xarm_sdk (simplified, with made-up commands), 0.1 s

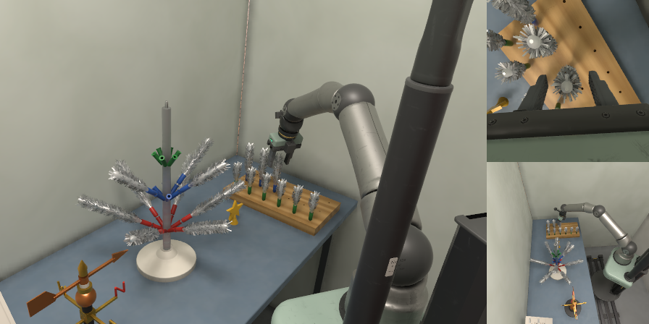R 763 -92 128, 25 2 -97, 10 -99 0, 58. Base. Camera -441 520 787, 83 -33 -45, -33 -94 8
arm.set_servo_cartesian([762.6, -91.6, 128.1, 179.8, -14.7, 5.9])
arm.set_gripper_position(450)
base.move(0.0, 0.0, 0.0)

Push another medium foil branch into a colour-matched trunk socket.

arm.set_servo_cartesian([766.8, -90.4, 112.0, 179.7, -15.1, 6.0])
